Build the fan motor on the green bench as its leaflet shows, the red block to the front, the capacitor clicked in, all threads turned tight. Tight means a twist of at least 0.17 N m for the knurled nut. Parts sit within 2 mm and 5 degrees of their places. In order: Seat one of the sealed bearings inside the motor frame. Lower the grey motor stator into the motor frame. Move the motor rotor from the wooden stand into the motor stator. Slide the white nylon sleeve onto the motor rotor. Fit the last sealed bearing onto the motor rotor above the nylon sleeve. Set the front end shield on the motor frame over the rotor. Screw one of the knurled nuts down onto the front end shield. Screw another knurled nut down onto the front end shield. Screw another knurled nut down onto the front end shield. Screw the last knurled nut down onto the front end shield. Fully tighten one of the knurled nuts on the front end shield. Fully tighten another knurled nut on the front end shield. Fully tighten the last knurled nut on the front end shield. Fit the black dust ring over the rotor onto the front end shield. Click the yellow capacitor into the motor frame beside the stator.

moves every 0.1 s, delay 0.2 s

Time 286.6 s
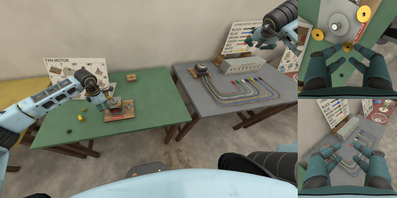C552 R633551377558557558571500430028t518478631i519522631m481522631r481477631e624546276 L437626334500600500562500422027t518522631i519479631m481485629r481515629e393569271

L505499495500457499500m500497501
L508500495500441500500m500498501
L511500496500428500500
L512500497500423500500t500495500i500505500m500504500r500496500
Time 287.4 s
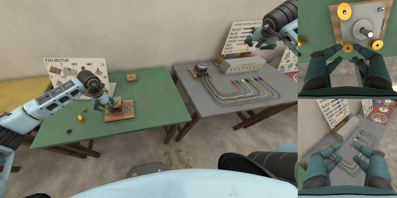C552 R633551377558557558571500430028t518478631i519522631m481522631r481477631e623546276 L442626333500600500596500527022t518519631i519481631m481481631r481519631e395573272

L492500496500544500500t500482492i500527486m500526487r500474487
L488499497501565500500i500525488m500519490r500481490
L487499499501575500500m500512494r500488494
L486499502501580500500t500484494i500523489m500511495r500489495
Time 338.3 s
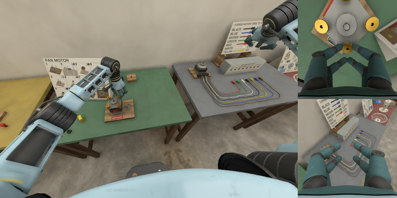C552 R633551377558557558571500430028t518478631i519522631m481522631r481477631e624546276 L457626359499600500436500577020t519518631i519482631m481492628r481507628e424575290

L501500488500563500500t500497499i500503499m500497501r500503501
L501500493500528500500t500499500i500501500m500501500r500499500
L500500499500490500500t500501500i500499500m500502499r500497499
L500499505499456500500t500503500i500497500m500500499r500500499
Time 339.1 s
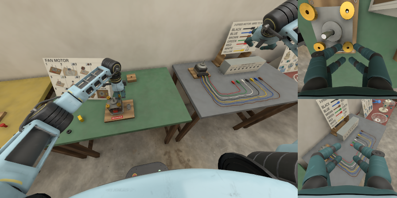C552 R633551377558557558571500430028t518478631i519522631m481522631r481477631e623546276 L458626357500600500476500597026t519522631i519479631m481488629r481511629e423575289

L488499505500418500500m500494502r500507502
L487499503500418500500m500494502r500506502
L486500500500419500500t500495500i500505500m500500502r500500502e503509497
L487500498500425500500m500502501
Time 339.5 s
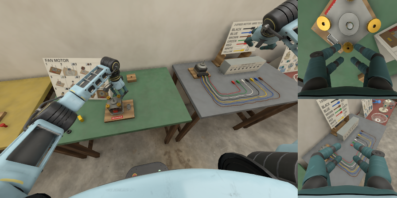C552 R633551377558557558571500430028t518478631i519522631m481522631r481477631e623546276 L455626360500600500406500534029t518523631i519478631m481482630r481518630e426576290

L489500496501437500500t500495500
L495500497500472500500t500493497i500512496m500511496r500489496
L501499499500510500500t500485493i500525488m500523489r500477489
L506499501500544500500t500483492i500528486m500525487r500475487
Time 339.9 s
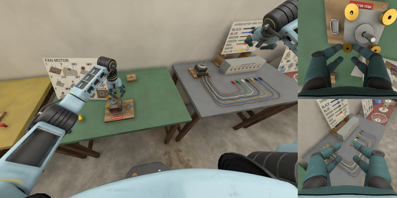C552 R633551377558557558571500430028t518478631i519522631m481522631r481477631e623546276 L452626360500600500406500465023t518519631i519481631m481482631r481518631e425578289

L510499500501565500500t500486495i500524489m500515493r500486493
L512498498501575500500i500522490m500509496r500491496
L512498495500580500500t500488496i500521491m500507497r500493497
L511498493500581500500t500488496i500519493m500506498r500494498
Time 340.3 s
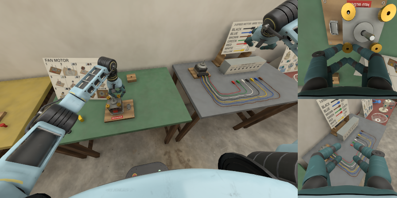C552 R633551377558557558571500430028t518478631i519522631m481522631r481477631e623546276 L454626361500600500400500501019t518518630i519483631m481494626r481505626e425577289

L510499491500582500500t500489496i500517493m500505498r500495498
L508499489500582500500t500490497i500515494m500504499r500497499
L506499487500581500500t500491497i500514495m500502499r500498499e492498498
L503499487500576500500t500492498i500512496m500501500r500499500e491499497
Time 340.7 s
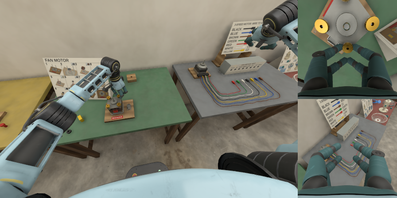C552 R633551377558557558571500430028t518478631i519522631m481522631r481477631e624546276 L457626359500600500436500577019t519518630i519483631m481494627r481506627e424575289

L501499488500563500500t500494498i500509497m500501500r500499500
L501499494500528500500t500498500i500503499m500501500r500499500
L500499500500490500500t500501500i500499500m500499500r500501500
L500499505500456500500t500503500i500497500m500497500r500503500
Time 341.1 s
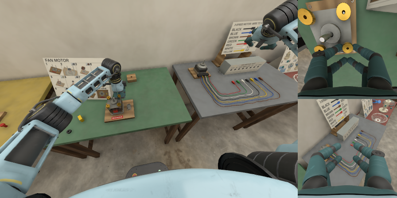C552 R633551377558557558571500430028t518478631i519522631m481522631r481477631e624546276 L459626356500600500501500600020t519518631i519483631m481493627r481507627e421575288

L498499508500435500500t500503500i500497500
L495499510500424499500m500497500r500503500
L492500509500420499500
L489500508500418500500
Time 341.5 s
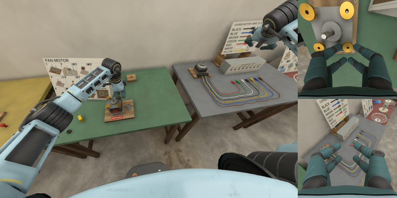C552 R633551377558557558571500430028t518478631i519522631m481522631r481477631e623546276 L458626357500600500476500597025t519521631i519480631m481491628r481509628e423575289

L488500505500418500500t500499500m500493502r500507502
L487499503500418500500i500499500m500491503r500509503e506507499
L486499500500420500500t499500500m500491503r500509503
L488500498500428500500t500501500m500493502r500507502
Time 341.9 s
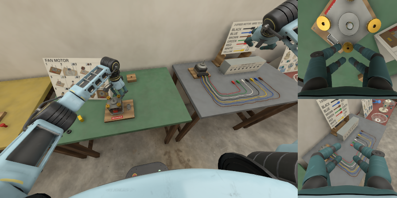C552 R633551377558557558571500430028t518478631i519522631m481522631r481477631e624546276 L456626360500600500410500545027t519522631i519479631m481489628r481511628e425575290

L490500497500441500500
L493500496500461500500
hold
L498499498500491500500m500499500r500501500
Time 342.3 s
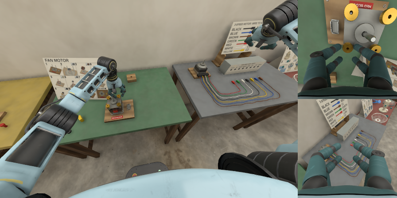C552 R633551377558557558571500430028t518478631i519522631m481522631r481477631e623546276 L452626360500600500408500462028t519522631i519478631m481479631r481521631e425578288

hold
hold
hold
Lt500496501i500505500m500505500r500495500
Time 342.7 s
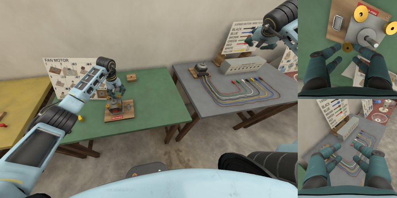C552 R633551376558557558571500430028t518478631i519522631m481522631r481477631e623546276 L452626360500600500413500450027t519521631i519478631m481478631r481522631e425579288

L499500498500504500500t500493498i500512496m500512496r500488496
L501500499500517500500t500482493i500529488m500528488r500472488
L504500500500533500500t500479490i500532483m500531484r500469484
L507499500500551500500t500485494i500525489m500517492r500483492
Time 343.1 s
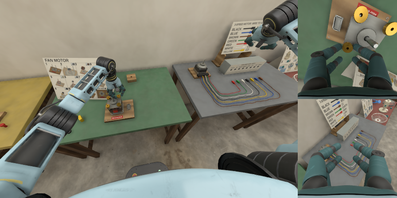C552 R633551377558557558571500430028t518478631i519522631m481522631r481477631e624546276 L452626360500600500413500451022t519519631i519481631m481482631r481518631e425579288

L510499499500566500500m500510495r500490495
L511499497500575500500
L512499495500580500500t500486495i500523490m500510496r500490496
L511499492500581500500i500522491m500508497r500492497
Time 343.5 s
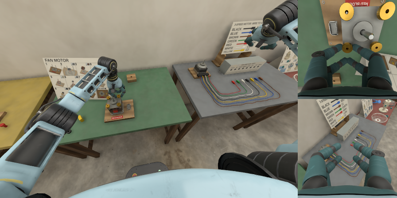C552 R633551377558557558571500430028t518478631i519522631m481522631r481477631e624546276 L453626360500600500400500494019t519517630i519483630m481494626r481506626e425577289

L509499489500582500500t500487496i500521492m500507497r500493497
L507499488500582499500t500488496i500518493m500506497r500494497e493499498
L505499486500581499500t500490497i500516495m500503499r500497499
L502499487500573499500t500491498i500513496m500501500r500499500
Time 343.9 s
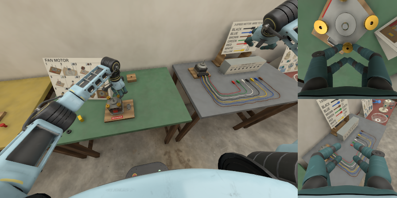C552 R633551376558557558571500430028t518478631i519522631m481522631r481477631e623546276 L457626359499600500439500579019t519518630i519483631m481494627r481506627e424575289

L501499488500560500500t500494498i500509497m500500501r500500501
L500499494500525500500t500498499i500503499m500501500r500499500
L500500500500488500500t500501499i500499499m500500499r500500499
L499500506500454500500t500502500i500497500m500498499r500502499
